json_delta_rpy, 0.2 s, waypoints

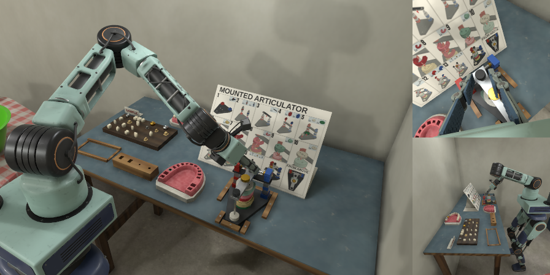R 445 -330 985, 59 -28 -75, -42 -91 1, 36. Base. Camera -273 -560 1586, 73 39 -56, 47 -88 1

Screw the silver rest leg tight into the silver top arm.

{"arm": {"position": {"x": 2.1, "y": -0.2, "z": 0.4}, "rotation": {"roll": 2.8, "pitch": 5.2, "yaw": 0.1}}}
